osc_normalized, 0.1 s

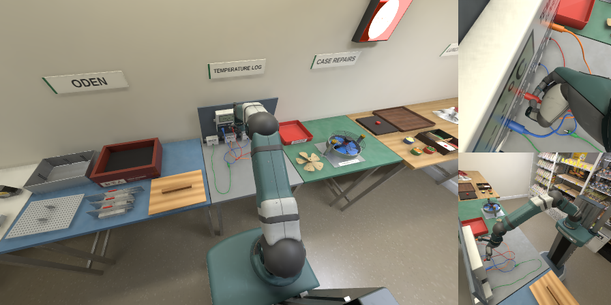R 778 -73 142, 47 53 -71, -4 -79 -61, 1, tips 17 34 106, 18 56 108, 7 45 63. Base. Camera 16 152 794, 65 -18 -74, -26 -97 0

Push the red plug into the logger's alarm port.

[0.014, -0.001, -0.001, 0.000, 0.000, 0.000, 1.00, 0.000, 0.000, 0.000, 0.000, 0.000, 0.000, 0.000, 0.000, 0.000, 0.000, 0.000, 0.000]
